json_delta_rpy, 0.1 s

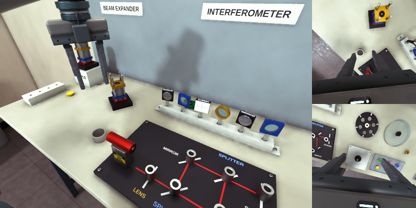R 365 -373 240, 0 0 -100, 0 -100 0, 128. L 440 367 192, 2 0 -100, 77 -64 1, 58. Base. Head 23 35. Camera 134 34 396, 76 32 -57, 39 -92 0

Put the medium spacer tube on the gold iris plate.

{"left": {"position": {"x": -8.6, "y": -2.3, "z": -16.1}, "rotation": {"roll": 0.1, "pitch": -0.1, "yaw": 0.2}}}
